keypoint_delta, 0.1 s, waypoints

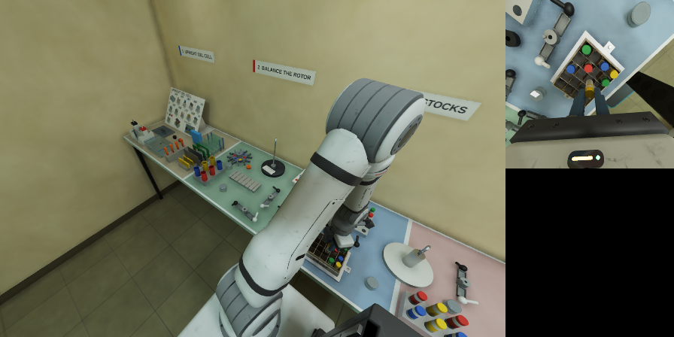R 294 691 337, 0 100 0, 11 0 -99, 17. Base. Camera 1580, 0 67 74, 100 0 0

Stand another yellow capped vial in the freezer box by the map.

R500516500501500497499500506 B500500500
